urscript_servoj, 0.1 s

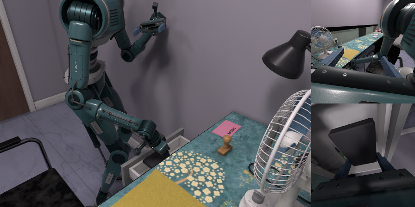R joints -11 15 13 83 41 -64 -68, 349 -327 643, 31 30 -90, -70 72 0, 74. L joints 14 4 -21 129 -91 83 -50, 274 -59 1129, -25 -97 -7, -94 26 -21, 110. Torso joints 447. Camera 334 -1117 1373, -2 86 -50, 100 2 0
servoj([-0.1985, 0.2561, 0.2232, 1.4462, 0.7223, -1.1091, -1.1802]) # right
rq_move(84) # right
servoj([0.2506, 0.0733, -0.3750, 2.2484, -1.5913, 1.4420, -0.8791]) # left
rq_move(0) # left
set_torso([0.447])

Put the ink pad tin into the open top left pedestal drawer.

servoj([-0.1694, 0.2470, 0.2076, 1.3184, 0.7418, -1.0251, -1.2477]) # right
rq_move(107) # right
